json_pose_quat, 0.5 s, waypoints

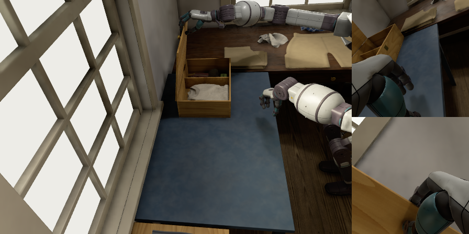R 1078 -126 414, 71 0 -70, 70 0 71, 18, tips 22 40 152, 29 77 154, 6 79 154. L 606 215 109, 0 0 -100, -47 88 0, 50, tips 21 -23 153, 30 -94 154, 5 -93 154. Base. Camera 829 1408 1156, 18 -72 -67, -98 -14 -11
{"right": {"position": [1.078, -0.126, 0.414], "rotation": [0.273, 0.651, 0.654, 0.272], "gripper": 0.018, "thumb": [0.022, 0.040, 0.152], "index": [0.029, 0.077, 0.154], "middle": [0.006, 0.079, 0.154]}, "left": {"position": [0.606, 0.215, 0.109], "rotation": [0.002, -0.245, 0.970, -0.001], "gripper": 0.050, "thumb": [0.021, -0.023, 0.153], "index": [0.030, -0.094, 0.154], "middle": [0.005, -0.093, 0.154]}, "base": [0.000, 0.000, 0.000]}

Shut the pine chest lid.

{"right": {"position": [1.033, -0.126, 0.407], "rotation": [0.286, 0.645, 0.648, 0.286], "gripper": 0.028, "thumb": [0.021, 0.034, 0.154], "index": [0.029, 0.082, 0.154], "middle": [0.006, 0.082, 0.155]}, "left": {"thumb": [0.021, -0.022, 0.153]}}
